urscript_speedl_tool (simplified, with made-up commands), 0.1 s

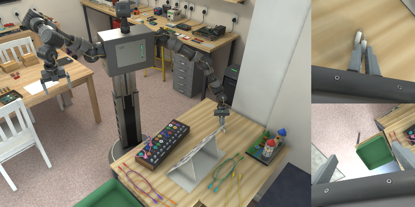R -531 728 1059, 0 100 0, 90 0 44, 110. L 491 1285 1353, -1 71 -71, -100 0 1, 9. Base. Camera 2115, -1 62 79, 100 2 0

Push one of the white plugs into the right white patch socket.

right: speedl(in_tool([0.000, 0.000, 0.000, 0.00, 0.00, 0.00]), a=5)
right: rq_move(0)
left: speedl(in_tool([0.163, 0.047, -0.146, 0.04, -0.03, -0.42]), a=5)
left: rq_move(255)
set_base([0.000, 0.000, 0.00])
